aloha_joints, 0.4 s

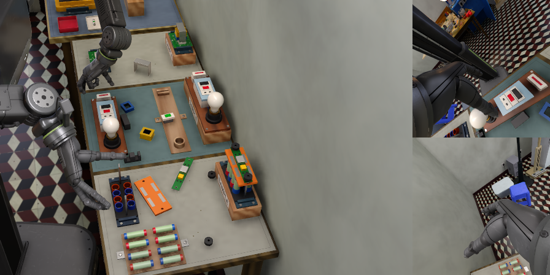R joints 23 128 -19 141 -121 64 16, 425 -429 529, 92 0 -39, -19 -88 -44, 81, tips 13 -10 103, 18 89 104, 3 90 105, -11 90 102, -24 88 86. L joints 89 65 -128 127 96 -66 -110, 264 249 181, 14 3 -99, 95 27 14, 80, tips 13 7 104, 20 -86 105, 5 -85 105, -8 -34 55, -18 -33 50. Torso joints 884. Base. Camera 565 -1099 1339, 3 70 -71, 100 2 6
[1.558, 1.135, -2.231, 2.217, 1.670, -1.157, -1.918, 0.99, 0.013, 0.007, 0.104, 0.020, -0.086, 0.105, 0.005, -0.085, 0.105, -0.008, -0.034, 0.055, -0.018, -0.033, 0.050, 0.403, 2.230, -0.337, 2.456, -2.109, 1.109, 0.273, 1.00, 0.013, -0.010, 0.103, 0.018, 0.089, 0.104, 0.003, 0.090, 0.105, -0.011, 0.090, 0.102, -0.024, 0.088, 0.086, 0.884, 0.000, 0.000, 0.000]

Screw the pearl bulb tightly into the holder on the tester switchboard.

[1.565, 1.235, -2.234, 2.256, 1.630, -1.154, -1.885, 0.99, 0.013, 0.007, 0.105, 0.020, -0.086, 0.105, 0.005, -0.085, 0.105, -0.008, -0.035, 0.055, -0.018, -0.033, 0.050, 0.397, 2.229, -0.333, 2.453, -2.110, 1.111, 0.274, 1.00, 0.013, -0.010, 0.103, 0.018, 0.089, 0.104, 0.003, 0.090, 0.105, -0.011, 0.090, 0.102, -0.024, 0.088, 0.086, 0.885, 0.000, 0.000, 0.000]
